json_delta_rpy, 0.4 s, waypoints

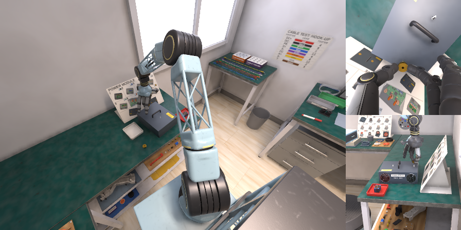R 795 -117 138, -4 3 -100, -67 74 5, 21, tips 0 -24 175, 30 95 177, 0 20 178, -30 94 176. Camera 7 159 862, 57 -38 -73, -55 -84 0

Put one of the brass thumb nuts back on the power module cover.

{"arm": {"position": {"x": -1.2, "y": 0.9, "z": -8.9}, "rotation": {"roll": -0.3, "pitch": 0.1, "yaw": 0.2}, "grip": 0.04, "thumb": {"thumb_x": 0.0, "thumb_y": 8.8, "thumb_z": -2.8}, "index": {"index_x": 0.0, "index_y": -0.1, "index_z": 0.1}, "middle": {"middle_x": 0.0, "middle_y": -12.8, "middle_z": -4.4}, "ring": {"ring_x": 0.0, "ring_y": -0.2, "ring_z": 0.1}}}
